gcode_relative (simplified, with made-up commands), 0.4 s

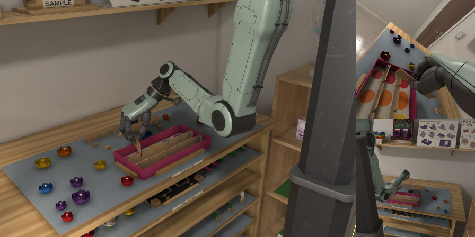R 550 -21 951, 13 3 -99, 44 89 8, 0, tips 19 48 148, 30 65 149, 8 65 150, -13 51 67. Base. Camera -256 697 1506, 59 -70 -41, -77 -64 0

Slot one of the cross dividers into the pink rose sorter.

G91 G1 X-40.3 Y2.9 Z-4.4 A-0.2 B0.2 C14.5 S0.0
